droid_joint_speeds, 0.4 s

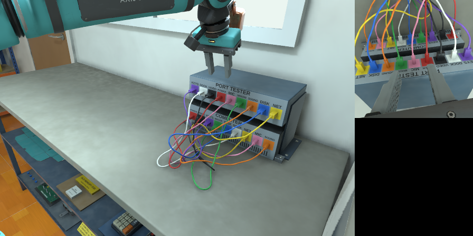R joints 19 -4 88 10 75 -26, 667 -166 280, 39 4 -92, -11 99 0, 40. Base. Camera 99 -491 465, 68 57 -46, 65 -76 1

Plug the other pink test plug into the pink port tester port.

[0.08, -0.07, -0.14, 0.05, 0.32, -0.22, 0.00, 0.000, 0.000, 0.000]
